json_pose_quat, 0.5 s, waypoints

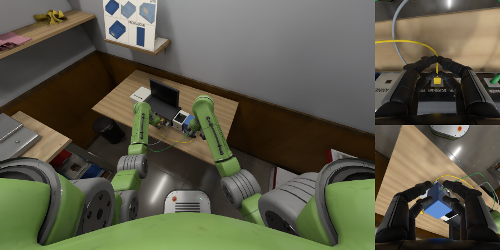R 441 -51 189, 10 3 -99, -25 97 1, 21, tips 18 -19 147, 18 19 146, -18 18 146, -18 -18 146. L 586 213 41, 23 -14 -96, 53 85 0, 0, tips 18 4 146, 18 -5 147, -18 -8 146, -18 8 146. Base. Camera 99 3 808, 54 0 -84, 0 -100 0
{"right": {"position": [0.441, -0.051, 0.189], "rotation": [0.049, -0.125, 0.991, 0.009], "gripper": 0.021, "thumb": [0.018, -0.019, 0.147], "index": [0.018, 0.019, 0.146], "middle": [-0.018, 0.018, 0.146], "ring": [-0.018, -0.018, 0.146]}, "left": {"position": [0.586, 0.213, 0.041], "rotation": [0.129, 0.273, 0.953, -0.036], "gripper": 0.000, "thumb": [0.018, 0.004, 0.146], "index": [0.018, -0.005, 0.147], "middle": [-0.018, -0.008, 0.146], "ring": [-0.018, 0.008, 0.146]}, "base": [0.000, 0.000, 0.000]}

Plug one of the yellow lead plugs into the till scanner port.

{"right": {"position": [0.443, -0.052, 0.188]}, "left": {"position": [0.585, 0.213, 0.041], "rotation": [0.130, 0.274, 0.952, -0.036], "thumb": [0.018, -0.023, 0.128], "index": [0.018, 0.036, 0.115], "middle": [-0.018, 0.032, 0.117], "ring": [-0.018, -0.033, 0.117]}}
